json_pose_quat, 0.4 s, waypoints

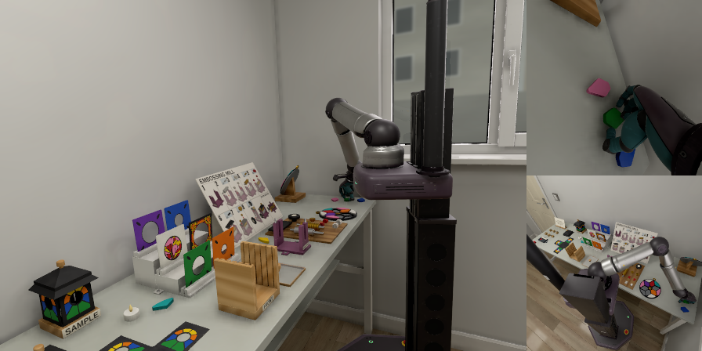R 140 -606 2, -16 -7 -98, 44 -90 0, 28, tips 16 17 106, 16 77 108, 7 43 74, -10 40 66, -21 39 60. Base. Camera 258 1208 485, 18 -97 -18, -98 -17 -6
{"arm": {"position": [0.140, -0.606, 0.002], "rotation": [0.019, 0.971, 0.224, -0.085], "gripper": 0.028, "thumb": [0.016, 0.017, 0.106], "index": [0.016, 0.077, 0.108], "middle": [0.007, 0.043, 0.074], "ring": [-0.010, 0.040, 0.066], "little": [-0.021, 0.039, 0.060]}, "base": [0.000, 0.000, 0.000]}

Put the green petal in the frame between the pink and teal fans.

{"arm": {"position": [0.140, -0.605, 0.001], "gripper": 0.020, "thumb": [0.017, 0.022, 0.106], "index": [0.016, 0.072, 0.108]}}
